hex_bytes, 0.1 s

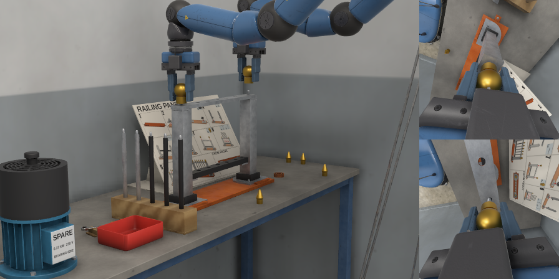R 124 137 1974, -1 100 1, -80 -1 60, 39. L -79 169 1700, 0 100 1, -93 0 37, 39. Base. Camera 483, 0 17 99, 100 1 0

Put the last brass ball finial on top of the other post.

7FD804872800800800FFF800800800800800800B1C800800800
